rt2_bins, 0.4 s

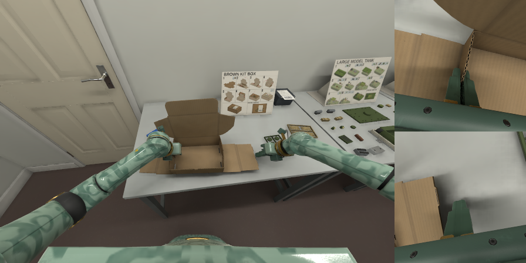R 485 -308 824, 31 35 -88, 6 -93 -35, 0. L 486 117 842, 42 -9 -90, 0 -99 10, 3. Base. Head 0 49. Camera 134 0 1400, 66 0 -75, 0 -100 0

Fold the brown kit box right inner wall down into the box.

0 123 131 132 127 126 125 254 128 128 128 128 128 128 244 128 128 128 128 128
